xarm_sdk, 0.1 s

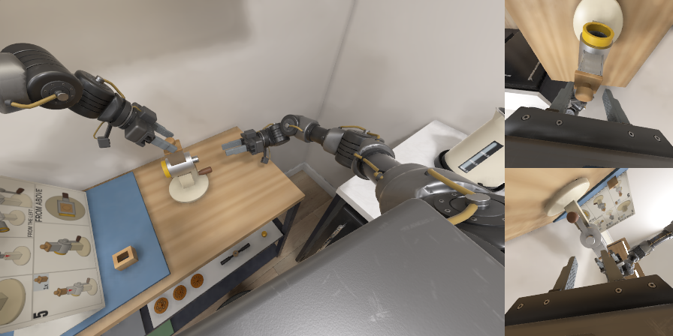R 602 -173 133, 6 100 1, -94 6 34, 44. L 607 -7 236, -2 -55 -84, 100 -5 1, 54. Base. Camera 119 -34 630, 57 -28 -77, -45 -90 0
right.set_servo_cartesian([601.8, -173.5, 132.7, 89.2, 70.2, 175.5])
right.set_gripper_position(339)
left.set_servo_cartesian([607.0, -6.6, 236.2, 179.5, 33.1, 86.8])
left.set_gripper_position(416)
base.move(0.0, 0.0, 0.0)

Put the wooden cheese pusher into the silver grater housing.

right.set_servo_cartesian([601.9, -173.4, 132.7, 89.2, 70.2, 175.5])
left.set_servo_cartesian([606.3, -1.8, 241.0, 179.5, 32.9, 86.9])
left.set_gripper_position(417)
base.move(0.2, 0.0, 0.0)
